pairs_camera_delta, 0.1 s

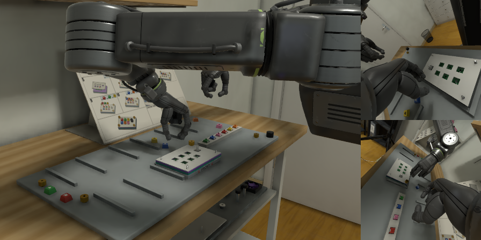R 99 -63 954, -3 96 29, -84 13 -52, 11, tips 15 23 90, 14 56 91, 6 36 62, -8 34 55, -18 33 50. L -13 39 847, -3 95 30, -91 10 -40, 21, tips 13 -22 104, 20 -57 106, 5 -56 105, -9 -34 55, -18 -34 49. Base. Camera 361, 3 -95 -30

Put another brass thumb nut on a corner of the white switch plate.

R: position x=+0 y=+0 z=+0 rotation rx=+0.0 ry=+0.0 rz=-0.1 thumb thumb_x=+0 thumb_y=+0 thumb_z=+0 index index_x=+0 index_y=+1 index_z=+0 middle middle_x=+0 middle_y=+0 middle_z=+0 little little_x=+0 little_y=+0 little_z=+0 | L: position x=-56 y=+10 z=-34 rotation rx=+0.2 ry=-9.5 rz=-3.0 grip=-1 thumb thumb_x=+1 thumb_y=+0 thumb_z=+0 index index_x=+0 index_y=-1 index_z=+0 middle middle_x=+0 middle_y=+0 middle_z=+0 ring ring_x=+0 ring_y=+0 ring_z=-1 little little_x=+0 little_y=+1 little_z=+1 | base forward=+0 left=+0 turn_left=+0.0
